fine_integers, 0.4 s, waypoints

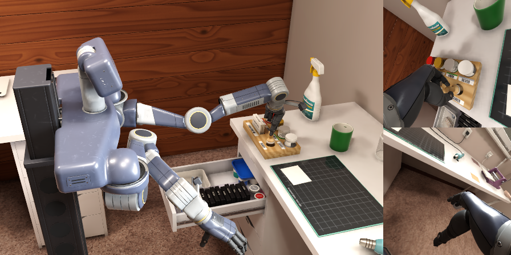R 347 -247 277, 3 1 -100, 92 -39 2, 96, tips 15 -12 123, 21 106 124, 4 106 125, -13 107 122, -28 104 102. L 700 206 345, -21 -4 -98, -63 -76 17, 6, tips 15 -32 124, 15 -62 125, 7 -45 63, -10 -43 56, -22 -42 51. Base. Camera 36 -1090 1254, 21 82 -53, 97 -25 0
34693,-24730,27651,26157,17302,445,9600,1494,-1202,12307,2112,10563,12425,394,10632,12533,-1255,10667,12163,-2815,10435,10223,69986,20598,34476,28334,-10327,-2838,609,1496,-3218,12413,1533,-6191,12514,680,-4461,6273,-1014,-4253,5576,-2196,-4186,5088,0,0,0

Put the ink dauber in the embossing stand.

34687,-24706,27659,26153,17299,439,9600,1492,-1201,12307,2113,10562,12425,393,10631,12533,-1256,10666,12164,-2816,10434,10224,69903,20554,33591,28302,-10357,-2896,0,1579,-4535,11984,1720,-4939,12096,678,-4471,6277,-976,-4124,5723,-2128,-4105,5143,1,16,0
